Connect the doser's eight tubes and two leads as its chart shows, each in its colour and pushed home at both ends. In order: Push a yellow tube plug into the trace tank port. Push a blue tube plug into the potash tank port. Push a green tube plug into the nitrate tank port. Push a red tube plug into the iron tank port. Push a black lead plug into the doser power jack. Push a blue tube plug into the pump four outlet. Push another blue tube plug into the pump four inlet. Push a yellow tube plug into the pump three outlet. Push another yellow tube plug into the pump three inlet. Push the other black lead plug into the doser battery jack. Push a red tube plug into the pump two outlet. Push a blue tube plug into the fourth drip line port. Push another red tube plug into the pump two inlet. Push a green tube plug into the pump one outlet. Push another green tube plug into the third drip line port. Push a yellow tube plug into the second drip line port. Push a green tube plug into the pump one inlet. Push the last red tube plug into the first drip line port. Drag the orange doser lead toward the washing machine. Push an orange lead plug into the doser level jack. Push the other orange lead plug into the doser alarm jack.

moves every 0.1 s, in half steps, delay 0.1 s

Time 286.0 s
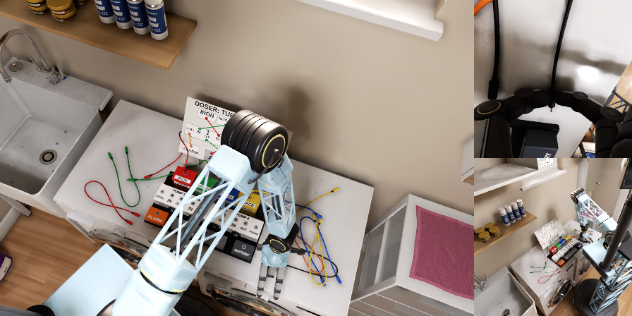C562 R544850328495600491488491401004t500484658i530623658m500512660r470623658e515672353

R500496500i500496504r500498502
R500494500t500505498i500495504m500493497
R500490500t500506497m500492496r500498501
R498488499i500499501m500491495r500498501
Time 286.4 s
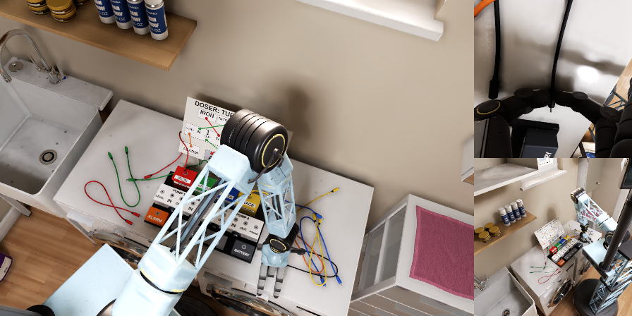C562 R544850328495600491488491401004t500484658i530617663m500511660r470619662e515672353

R498488499t500506497i500497502m500490495r500497502
R500488500t500507496i500498502m500489494r500495504
R502488501i500499500r500494504
R499488502t500508496i500499500m500488493
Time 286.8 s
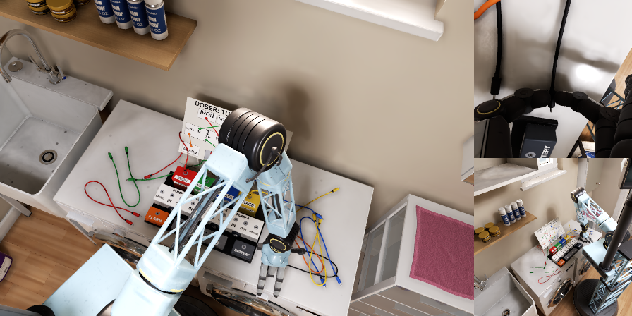C562 R544847327495599491488491401004t500484658i530614666m500511661r470615664e514670353

R500488500i500501499m500487493r500497502
R500490500t500509495m500486492r500497502
hold
Ri500504497m500485491r500497502
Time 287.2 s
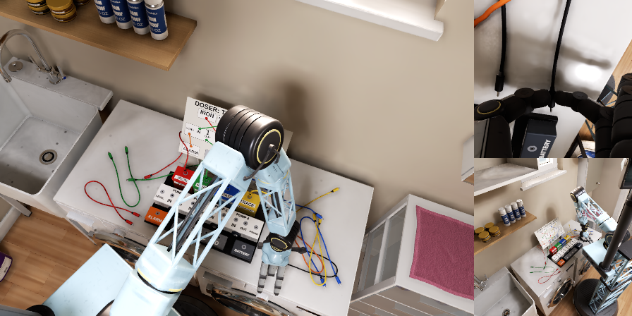C562 R544845328495600491488491401004t500485658i530611668m500511661r470610668e512668353

Rt500510494m500484490r500497502
Ri500502498r500497502
hold
Rt500511493i500502499m500482489r500497501
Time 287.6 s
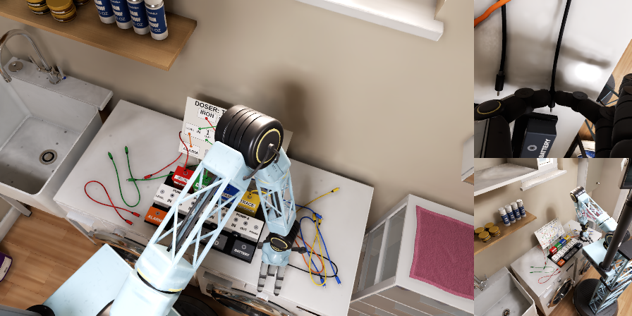C562 R544845328495599491488491401004t500485658i530611668m500511661r470606671e512668353

hold
Rt500513493i500503498m500480488r500497501
hold
Rt500514492i500499501m500479487r500498502
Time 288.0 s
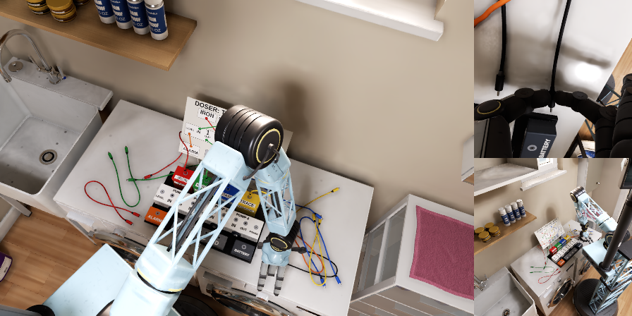C562 R544845328495599491488491401003t500485658i530612667m500511661r470603672e512668353

Rt500514491i500498501m500478485r500497502
hold
Rt500514490i500498501m500477484r500497501
Rt500515490i500495503m500476484r500497501
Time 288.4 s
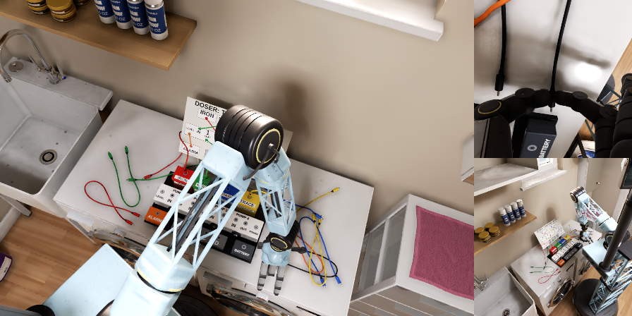C562 R544845328495599491488491401003t500485659i530610669m500511661r470600674e512668353

Ri500494504m500475483r500497501
Ri500494504r500498501
hold
Rt500516489i500498501r500498501
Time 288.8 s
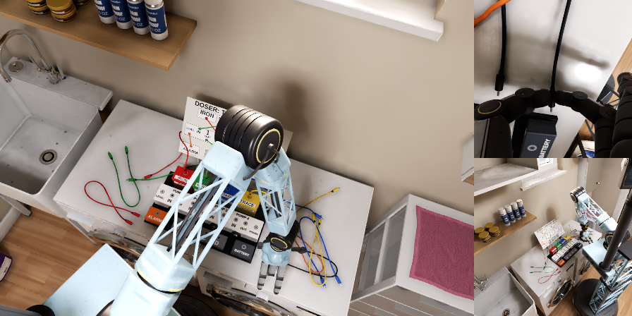C562 R544845328495599491488491401003t500485659i530605672m500511661r470597675e512668353

hold
hold
R501498498i500499500
R500484500
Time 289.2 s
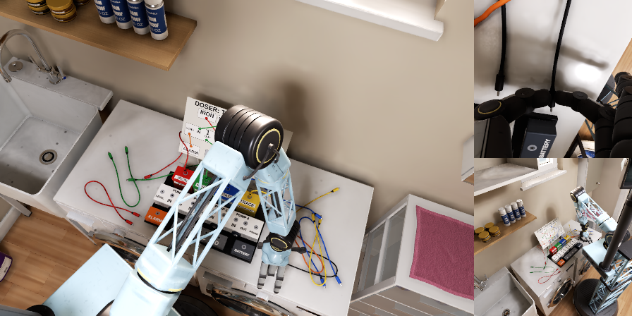C562 R544845328495599491488491401003t500485659i530602673m500511661r470595676e512668353

R502468501i500497501
R504450500i500496502
R510438499
R519430499i500496502
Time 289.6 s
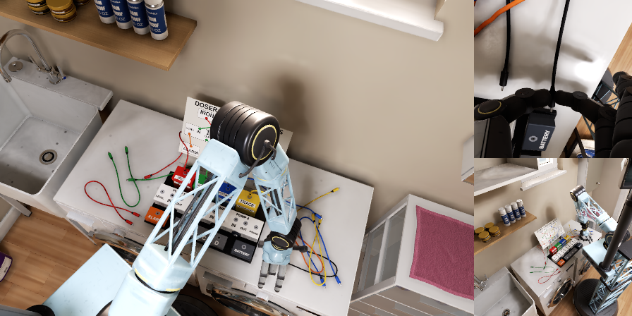C562 R544839327495600491488491401003t500485659i530599674m500511661r470595676e509663353

R526426498501498498500
R530424499503496499500
R534426496503496499500
R536426497503494499500
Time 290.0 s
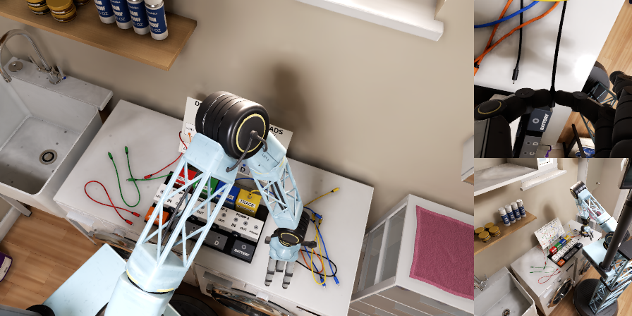C562 R549824327496600492489492401003t500485659i530596676m500511661r470595676e502652350

R535426499503494499500
R535426499501494498500
R534426496501494498500
R532424500503494499500
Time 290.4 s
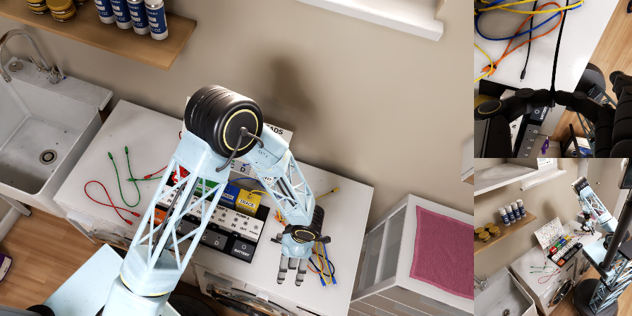C562 R558806326498600494494494400003t500485659i530596676m500511661r470595676e496640344

R531424501503494499500
R530424500503494499500
R528424504
R527422506503496499500
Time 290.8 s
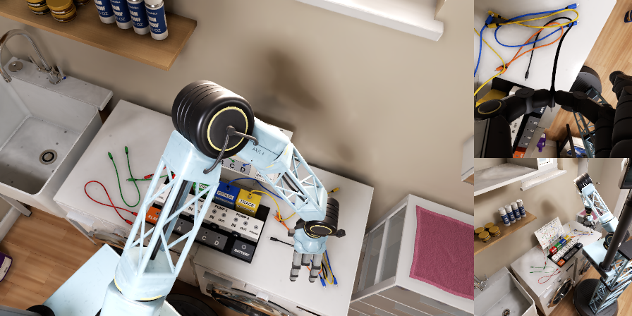C562 R564792327499600496497496400003t500485659i530596676m500511661r470595676e492633340

R524422506503494499500
R524422506503494499500
R523422508503494499500
R523422508503494499500
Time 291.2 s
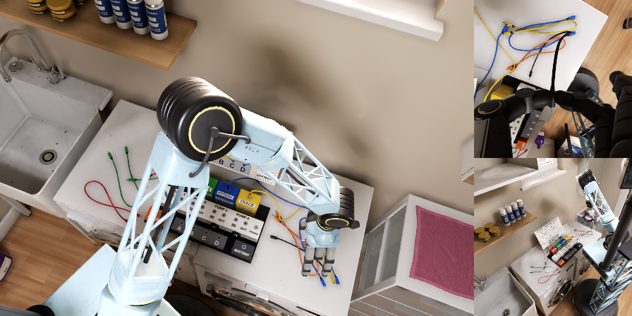C562 R569775328500600498501498400003t500485659i530596676m500511661r470595676e487625335

R524422506503494499500
R520422504502494501500
R518420505500494500500
R513420505500494500500
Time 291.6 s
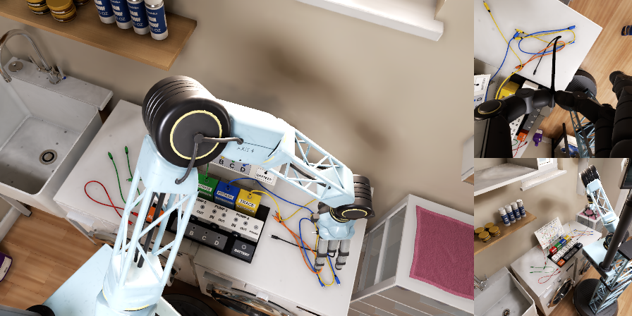C562 R574759329500600500505500400003t500485659i530596676m500511661r470595676e483618328

R510420506500494500500
R508420502500494500500e473478478
R505418503500494500500
R500418500499494502500
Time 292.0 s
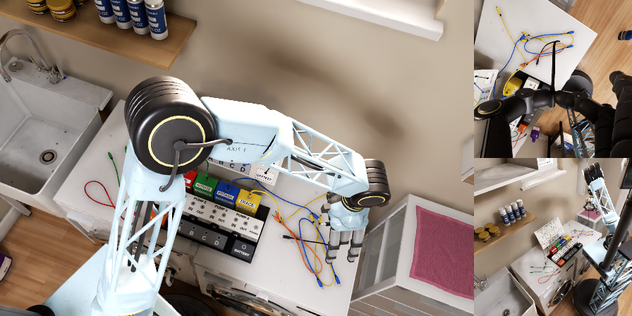C562 R576742330501600500510500400003t500485659i530596676m500511661r470595676e477612323

R500418500499496502500
R501418498500496500500e477480476
R502418501500494500500e473488492
R499418502499494502500e471496502
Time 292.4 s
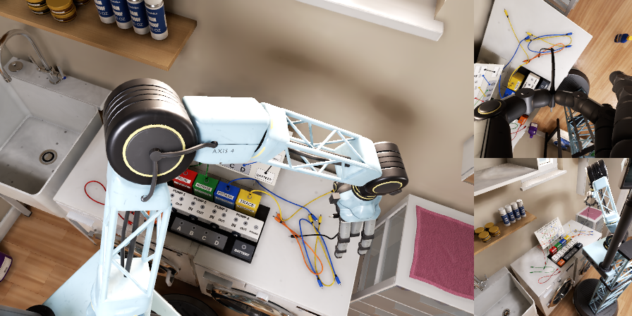C562 R576724330501600500513500401003t500485659i530596676m500511661r470595676e471607317

R499420502499496502500e472502510
R500424500e477498503
R500432500e482500508
R500446500e486508517
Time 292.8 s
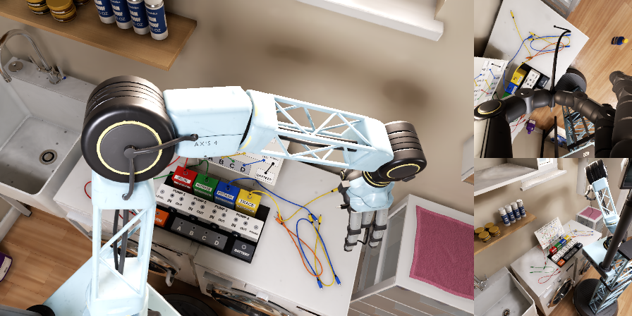C562 R576707330500600500516500401003t500485659i530596676m500511661r470595676e465606317

R499462502e490508515
R501480503e496504507
hold
R501500498
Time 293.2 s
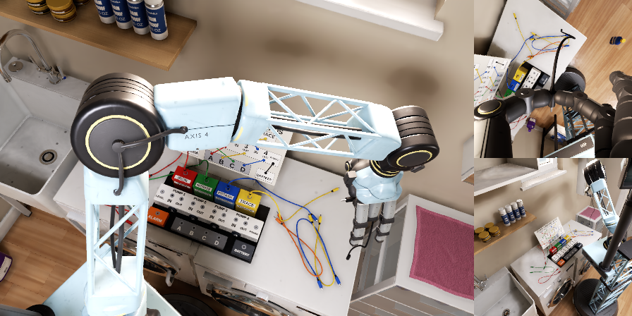C562 R576699330500600500516500401003t500485659i530596676m500511661r470595676e463607319

hold
hold
hold
hold
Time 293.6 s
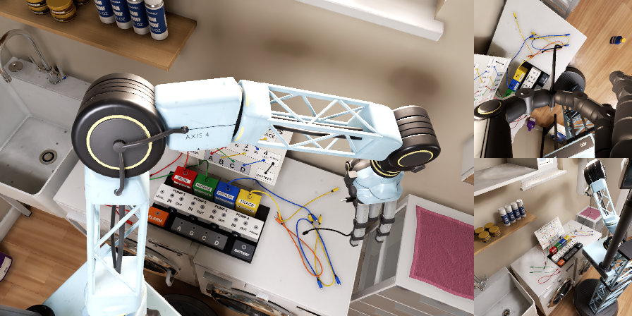C562 R576699330500600500516500401003t500485659i530596676m500511661r470595676e463607319

hold
hold
hold
hold
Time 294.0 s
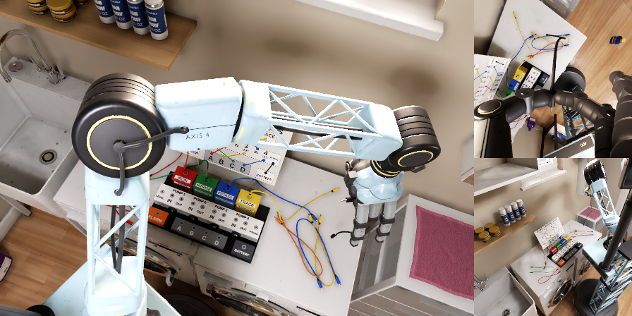C562 R576699330500600500516500401003t500485659i530596676m500511661r470595676e463607319

hold
hold
hold
hold
